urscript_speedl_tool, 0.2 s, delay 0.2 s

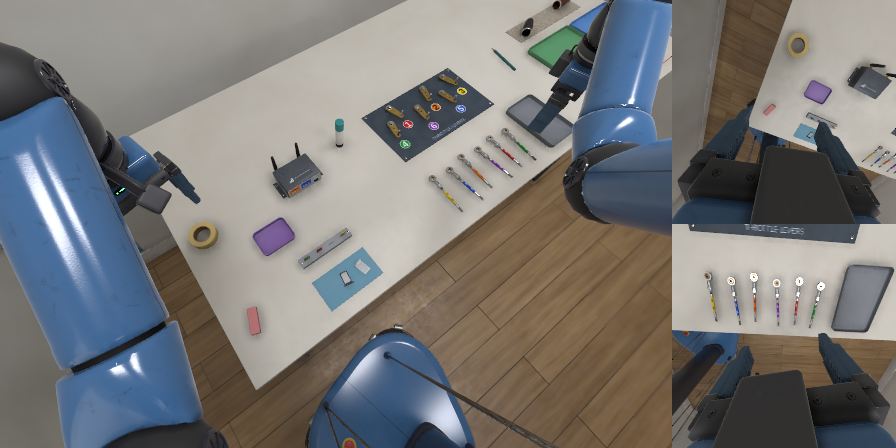R 450 493 488, 0 100 0, 64 0 77, 94. L -261 391 189, 0 100 0, 64 0 77, 94. Base. Camera 1491, -1 91 41, 100 1 0

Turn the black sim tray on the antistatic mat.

speedl(in_tool([0.006, -0.034, 0.005, 0.00, 0.00, 0.04]), a=5) # right
rq_move(109) # right
speedl(in_tool([0.000, 0.000, 0.000, 0.00, 0.00, 0.00]), a=5) # left
rq_move(0) # left
set_base([0.000, 0.000, 0.00])
